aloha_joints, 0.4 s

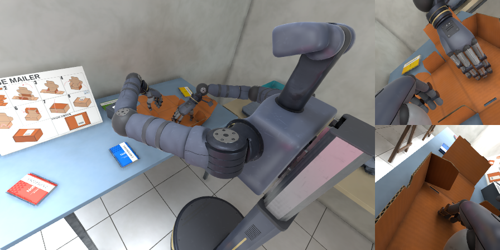R joints 60 34 -75 90 90 -57 -44, 509 -52 15, 2 2 -100, 3 100 2, 96, tips 16 -9 122, 21 105 124, 4 109 125, -13 107 121, -28 103 103. L joints 76 26 -79 61 110 -64 -62, 629 80 94, 4 -5 -100, -6 100 -5, 34, tips 15 -21 125, 21 -70 126, 4 -71 125, -13 -71 122, -27 -73 109. Torso joints 668. Base. Camera -71 521 703, 52 -55 -65, -62 -77 15
[1.322, 0.455, -1.375, 1.066, 1.922, -1.121, -1.079, 0.36, 0.015, -0.021, 0.125, 0.021, -0.070, 0.126, 0.004, -0.071, 0.125, -0.013, -0.071, 0.122, -0.027, -0.073, 0.109, 1.047, 0.598, -1.309, 1.566, 1.569, -0.992, -0.764, 1.00, 0.016, -0.009, 0.122, 0.021, 0.105, 0.124, 0.004, 0.109, 0.125, -0.013, 0.107, 0.121, -0.028, 0.103, 0.103, 0.668, 0.000, 0.000, 0.000]

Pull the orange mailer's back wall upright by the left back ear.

[1.266, 0.433, -1.365, 1.015, 1.910, -1.092, -1.137, 0.33, 0.015, -0.024, 0.125, 0.021, -0.070, 0.125, 0.004, -0.069, 0.125, -0.013, -0.070, 0.122, -0.027, -0.072, 0.109, 1.027, 0.584, -1.325, 1.531, 1.564, -0.989, -0.776, 1.00, 0.020, -0.008, 0.123, 0.021, 0.106, 0.124, 0.003, 0.108, 0.127, -0.013, 0.107, 0.122, -0.028, 0.104, 0.102, 0.667, 0.000, 0.000, 0.000]
